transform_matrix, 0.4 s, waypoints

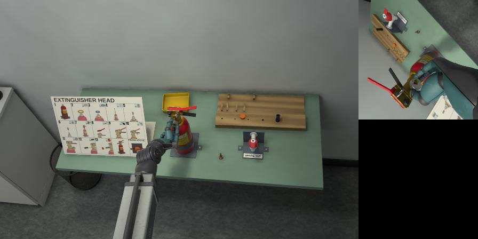R 726 112 267, 99 15 0, 3 -21 -98, 26, tips 15 27 122, 25 68 123, 6 67 124, -8 29 64, -17 31 56. Base. Camera 10 -346 1557, 48 28 -83, 30 -94 -15
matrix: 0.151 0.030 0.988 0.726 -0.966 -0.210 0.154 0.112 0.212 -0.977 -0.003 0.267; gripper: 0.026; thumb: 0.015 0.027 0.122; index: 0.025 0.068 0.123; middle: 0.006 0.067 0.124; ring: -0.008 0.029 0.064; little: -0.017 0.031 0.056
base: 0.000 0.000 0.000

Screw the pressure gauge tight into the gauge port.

matrix: 0.144 0.054 0.988 0.722 -0.932 -0.327 0.154 0.112 0.331 -0.944 0.003 0.267; gripper: 0.031; thumb: 0.015 0.023 0.122; index: 0.025 0.071 0.123; middle: 0.006 0.070 0.123; little: -0.017 0.031 0.057
